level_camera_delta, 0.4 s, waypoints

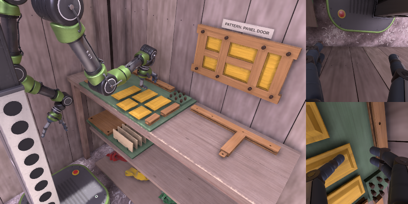R 12 644 1206, 30 85 43, 71 -50 49, 50, tips 0 -34 145, 12 33 147, -12 33 146. L -594 956 1072, -12 98 -12, -69 -17 -71, 126, tips 0 75 145, 12 -74 147, -12 -74 147. Base. Camera 1574, 3 54 84, 100 -5 0

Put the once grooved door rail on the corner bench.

R410499553495557541501t500499500i500500500m500501500 L500500500 B500500500
